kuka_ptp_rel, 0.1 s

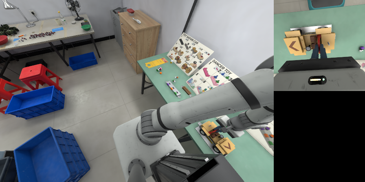R joints 114 31 119 0 30 157, -125 -419 107, 0 -1 -100, 100 -1 0, 6. Torso joints 537. Base. Camera -12 120 757, 51 -24 -83, -42 -91 0

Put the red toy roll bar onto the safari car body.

PTP_REL {A1 -0.11, A2 0.07, A3 -0.02, A4 -0.14, A5 -0.04, A6 0.31}
GRIP(18.5)
